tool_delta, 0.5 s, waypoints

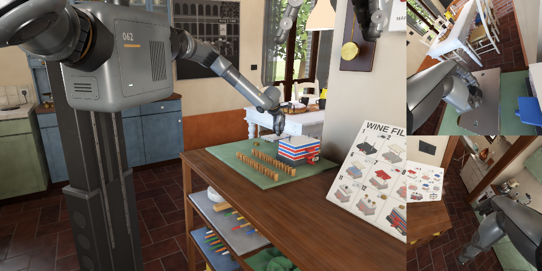R 174 -23 403, 0 100 0, 90 0 -43, 96, tips 17 -13 122, 29 106 123, 6 107 125, -18 107 121. L 378 393 1290, -1 100 -3, -52 -3 -85, 19, tips 16 -29 123, 25 -64 124, 6 -65 125, -14 -59 121. Base. Camera 499, -1 30 95, 100 3 0

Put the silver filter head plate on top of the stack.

R498499500500500500500 L585571413492503500485t505466485i498521492m500513495r500499500 B500500500
